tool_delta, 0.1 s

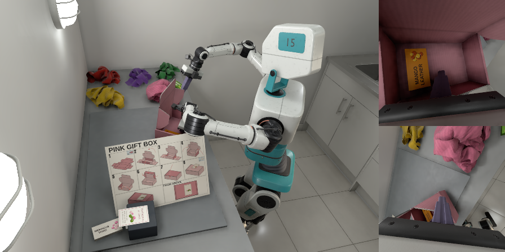R 4 880 1394, -39 90 -17, 79 43 44, 0. L 16 1022 1227, -13 89 44, 33 -38 87, 0. Base. Camera 1932, 4 63 78, 100 -6 0

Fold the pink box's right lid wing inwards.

R476492506503506489500 L494490514502498500500 B500500500
